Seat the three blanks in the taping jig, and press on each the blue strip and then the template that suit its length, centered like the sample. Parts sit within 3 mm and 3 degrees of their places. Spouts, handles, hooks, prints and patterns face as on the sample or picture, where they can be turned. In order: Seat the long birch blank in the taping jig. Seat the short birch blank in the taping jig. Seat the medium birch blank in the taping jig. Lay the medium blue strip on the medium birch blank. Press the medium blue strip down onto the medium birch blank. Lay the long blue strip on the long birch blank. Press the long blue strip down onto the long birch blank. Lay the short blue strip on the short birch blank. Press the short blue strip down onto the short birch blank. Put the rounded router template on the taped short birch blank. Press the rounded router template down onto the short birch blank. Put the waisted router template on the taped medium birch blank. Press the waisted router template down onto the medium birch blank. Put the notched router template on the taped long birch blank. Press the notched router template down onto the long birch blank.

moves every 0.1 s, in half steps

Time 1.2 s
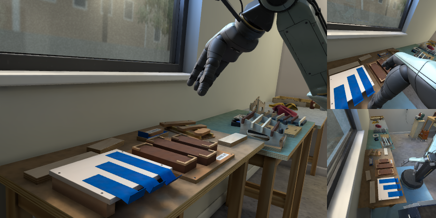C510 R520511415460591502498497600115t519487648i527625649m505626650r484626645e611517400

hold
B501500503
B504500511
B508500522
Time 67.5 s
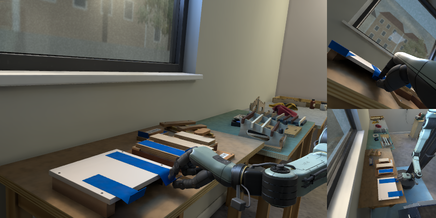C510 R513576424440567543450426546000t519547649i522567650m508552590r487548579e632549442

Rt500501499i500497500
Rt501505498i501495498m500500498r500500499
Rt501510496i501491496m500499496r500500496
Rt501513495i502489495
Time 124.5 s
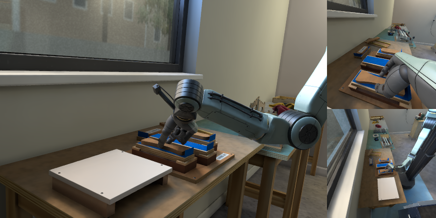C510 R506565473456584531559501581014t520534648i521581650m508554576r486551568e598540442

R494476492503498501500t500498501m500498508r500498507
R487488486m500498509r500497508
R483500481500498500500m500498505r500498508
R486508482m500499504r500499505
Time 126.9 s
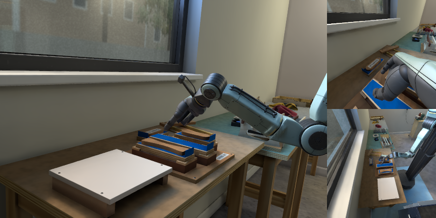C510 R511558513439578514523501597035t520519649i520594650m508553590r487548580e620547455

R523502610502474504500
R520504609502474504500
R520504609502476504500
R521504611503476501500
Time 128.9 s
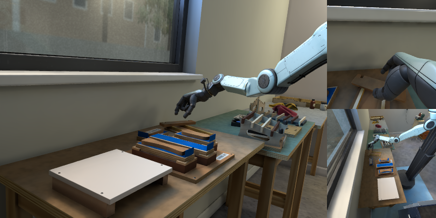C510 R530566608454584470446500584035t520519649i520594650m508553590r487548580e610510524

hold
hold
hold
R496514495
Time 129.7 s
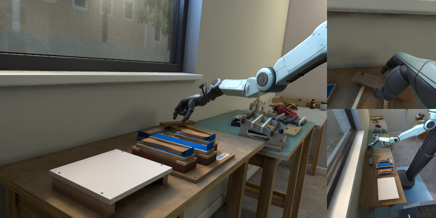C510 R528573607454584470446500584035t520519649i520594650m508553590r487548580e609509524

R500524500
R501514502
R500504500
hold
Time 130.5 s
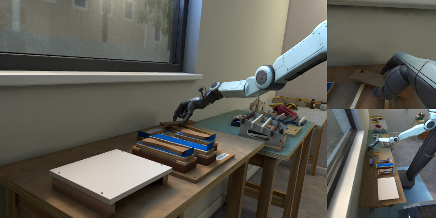C510 R528576607454584470446500584029t520523649i520590650m508553590r487548580e608507525

Rt500504500i500495500
Rt500504500i500495500
Rt500504500i500495500
Rt500502499i500497499
Rt500507498i501492498m500500497r500500497
Rt500512497i501488497m500499496r500500496
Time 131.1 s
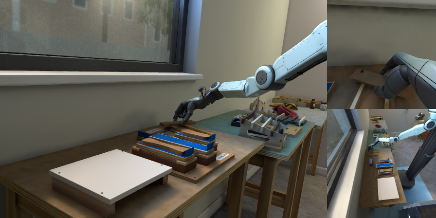C510 R528576607454584470446500584024t520526649i520586650m508553589r487548579e608507525

Rt501513498
Ri501488498m500500496r500500496
Rm500500496
Rm500500496r500500497
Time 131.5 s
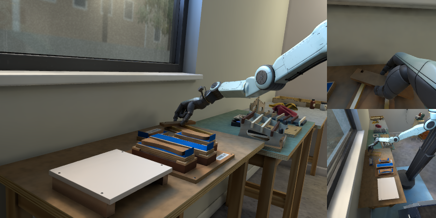C510 R528576607454584470446500584023t519527648i520586650m508552584r487548574e608507525

Rm500500496r500501497
R500496500
R501482497m500500496r500501497
R499470494500502500500
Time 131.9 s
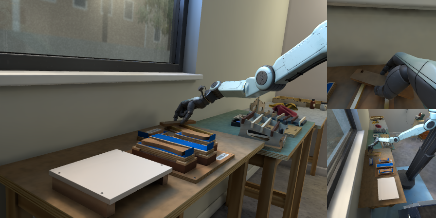C510 R528575607454584471446500584023t519527649i520585650m508552579r487549571e608509524

R498470481500506500500m500501497r500501497
R498476470500508500500
R500480463500510500500
R498480464500510500500m500501499r500502499
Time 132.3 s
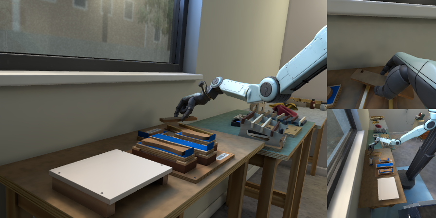C510 R528569601453584474451500587023t519527649i520585650m508553577r487550568e611520515

R498482460498510501500
R498482451498514501500
R496482441500518500500
R495482433500518500500
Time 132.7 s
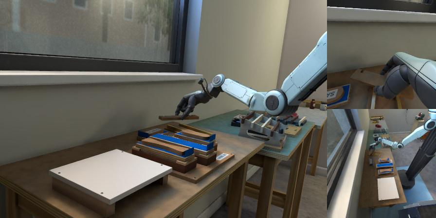C510 R527565591450584479461500592024t519527649i520585650m508554576r486552567e613530502

R495482422498522501500
R495484413498526501500
R494484405499528498500
R495484398499528498500
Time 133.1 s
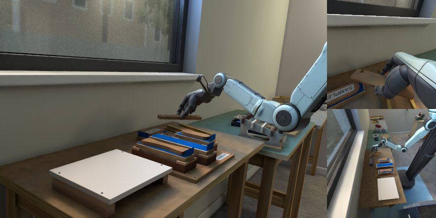C510 R526561573447584489480500598024t519527649i520585650m508554576r486552567e616540485

R493486392498530501500
R493488392498530501500
R492490395499530498500
R492492395499530498500
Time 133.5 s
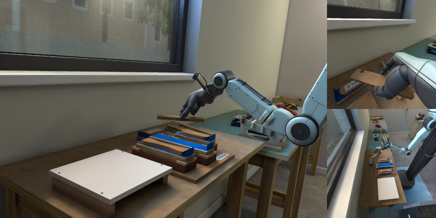C510 R525558550446584502503500600024t519527649i520585650m508554576r486552567e620546468

R491494393500530500500
R491496393498530501500
R491500393497530499500
R491504393499532498500
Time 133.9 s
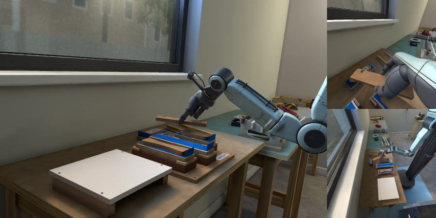C510 R524556528447583515527500596024t519527649i520585650m508554576r486552567e621547458

R491508393499532498500
R489512394497530499500
R490520400497528499500
R489528409497526497500
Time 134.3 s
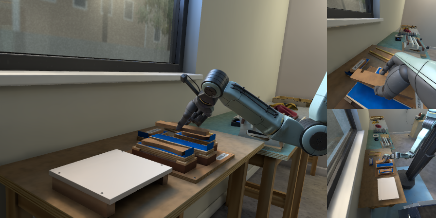C510 R523558506452583527549500587024t519527649i520585650m508554576r486552567e617547452

R492530431497518497500
R495528457499510498500
R496520480499506498500
R499508494
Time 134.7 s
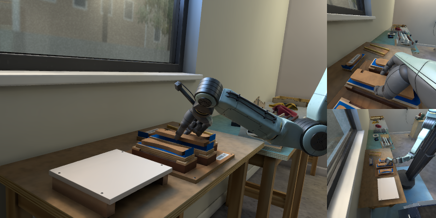C510 R522564495455583532558500581024t519527649i520585650m508554576r486552567e614546449

R500502500
R500502500497498499500
hold
hold
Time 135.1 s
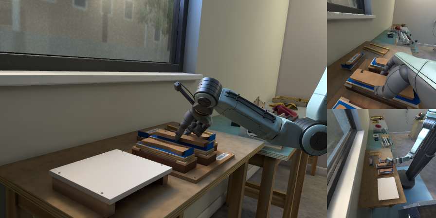C510 R522564495456584531558500581024t519527649i520585650m508554576r486552567e614546450

R499504498
R499508498
R499508498
R500508500
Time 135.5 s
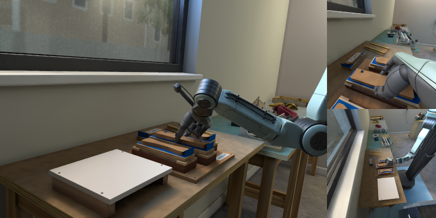C510 R522566495456584531558500582024t519527649i520585650m508554576r486552567e614546449

R500508500
hold
R500502500
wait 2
Rt500506499i501494499
Rt500499500i500499500
Ri500501500
Rt500499500
Ri500501500
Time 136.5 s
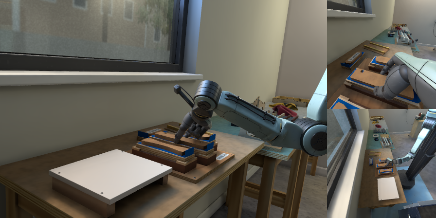C510 R522567495456584531558500582026t520525649i520587650m508554576r486552567e614546449

R500502500t500499500i500501500
Rt500497500i500504500
Rt500496500
Rm500500501r500499501
Rt500499500i500501500m500499506r500498505
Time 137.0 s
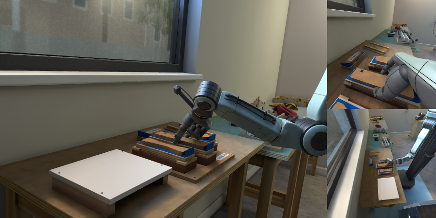C510 R522567495456584531558500582032t520521649i519591650m508554576r487552568e614546449

Ri500499500m500500507r500497508
Rm500500507r500497508
Rm500500507r500499506
Rm500499506r500500505
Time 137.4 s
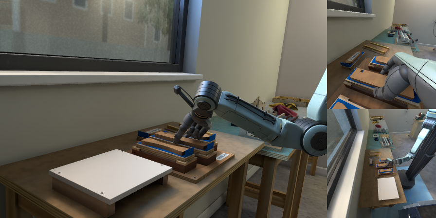C510 R522567495456584531558500582031t520522649i520590650m508553586r487549577e614546449

Rm500499505r500500503
R500490500
R501474502
R498470496
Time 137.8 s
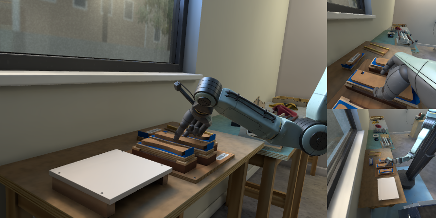C510 R522563495456584531558500581030t520522649i520590650m508552589r487548579e614546450

R491478489
R483488477
R478500468
R478508470
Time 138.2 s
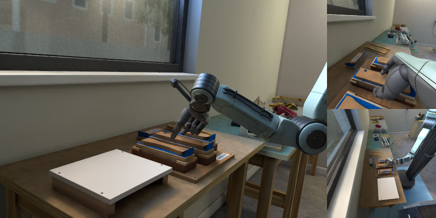C510 R518562490456584531558500581030t520522649i520590650m508552589r487548579e610545448

R487514484
R496520495
R500524500
R500524500500500500500i499501500
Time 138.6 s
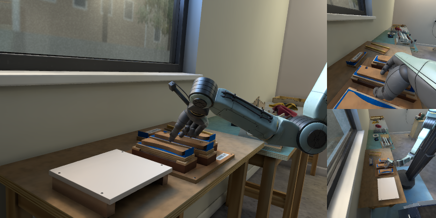C510 R517564488455583533558499581030t520522649i521589650m508552589r487548579e609544447

R498524501
hold
Ri497503501
R498522501
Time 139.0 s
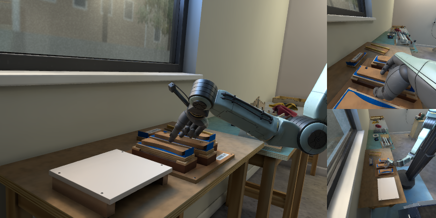C510 R517564488456583534559498581030t520522649i521589649m508552589r487548579e609544447

R498514501
R498502501i496503501
R504484498496496500500t500496500i496508500
R514464492501490497500t500495500i497509500
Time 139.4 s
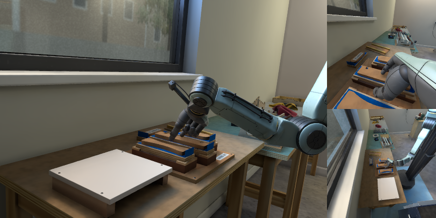C510 R517561488456584532556498583034t519520649i518594650m508552589r487548579e609545447

R527448482509486496500i500505499
R538442473513480494500i501500500
R540444472514478492500
R535448474514480492500i501498500
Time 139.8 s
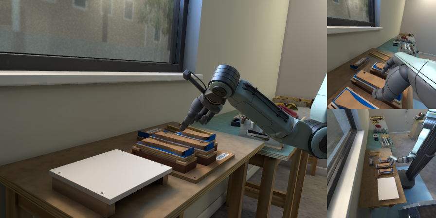C510 R525549482455583533543487589038t520517649i519596650m508552589r487548579e616546446

R528460479513484494500
R520472487509488496500
R512484493506492498500
R506494498
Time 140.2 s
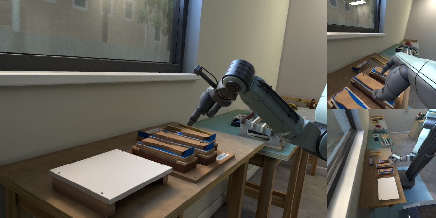C510 R529543480455582534535481592038t520517649i519595650m508552589r487548579e621548445

hold
hold
hold
hold
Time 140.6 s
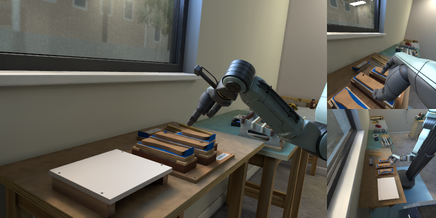C510 R529544480455582535535481592038t520517649i519595650m508552589r487548579e621548445

hold
hold
hold
hold
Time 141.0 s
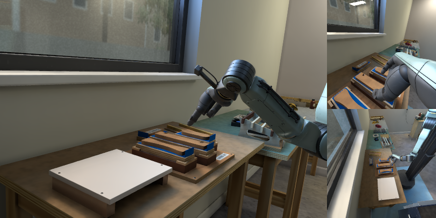C510 R529544480455582535536481592038t520517649i519595650m508552589r487548579e621548445

hold
hold
hold
hold
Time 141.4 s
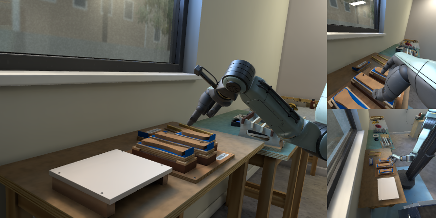C510 R529544480455582535536481592038t520517649i519595650m508552589r487548579e621548445

done
